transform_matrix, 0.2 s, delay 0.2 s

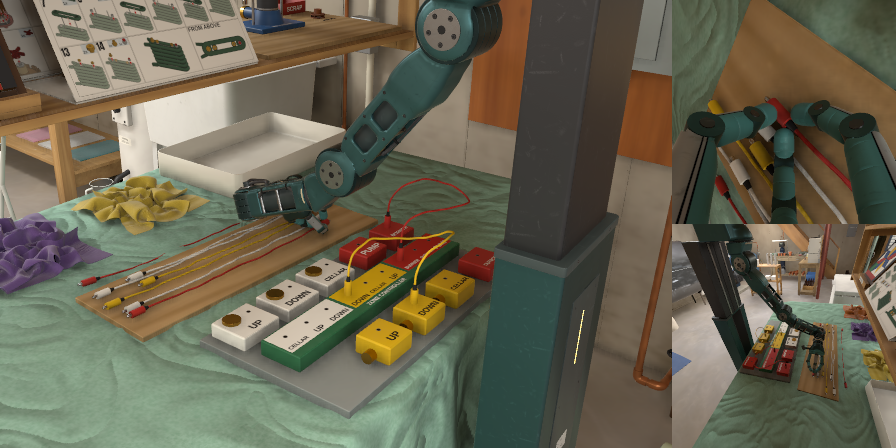R 500 -211 821, -4 -71 -71, 4 71 -71, 16, tips 0 -16 152, 14 8 152, -14 8 152. Base. Camera -465 1075 1549, 53 -74 -42, -81 -59 2
matrix: -0.999 0.037 -0.040 0.500 0.054 0.706 -0.706 -0.211 0.002 -0.707 -0.707 0.821; gripper: 0.016; thumb: 0.000 -0.016 0.152; index: 0.014 0.008 0.152; middle: -0.014 0.008 0.152
base: 0.000 0.000 0.000

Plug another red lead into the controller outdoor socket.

matrix: -0.999 0.038 -0.039 0.501 0.054 0.706 -0.706 -0.211 0.001 -0.707 -0.707 0.819; gripper: 0.014; thumb: 0.000 -0.020 0.153; index: 0.007 0.004 0.150; middle: -0.008 0.004 0.150
